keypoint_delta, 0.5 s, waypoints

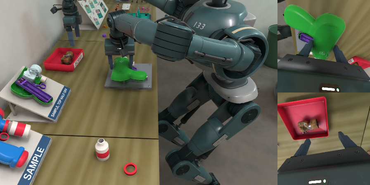R -315 476 1076, 0 100 0, 4 0 100, 93. L -72 483 825, -1 98 21, -100 0 -3, 68. Base. Camera 579, 0 60 80, 100 0 0

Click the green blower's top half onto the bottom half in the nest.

R499500500501500495503500504 L500505580509499500490500500 B500500500
